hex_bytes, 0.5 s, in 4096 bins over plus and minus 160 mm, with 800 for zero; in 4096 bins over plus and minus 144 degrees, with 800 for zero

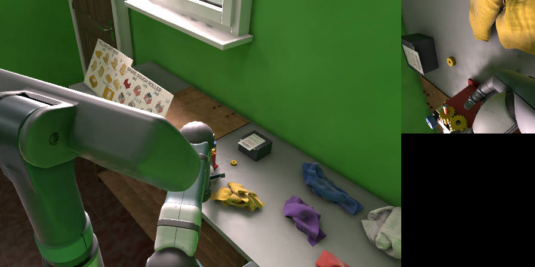R 56 919 1059, -4 -28 96, 28 92 28, 25, tips 15 19 125, 15 75 126, 6 43 74. Base. Camera 1890, 1 59 80, 100 -2 0

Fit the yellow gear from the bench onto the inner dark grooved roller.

A557B089179571B6B8BC8800800800800800800800800800800800800
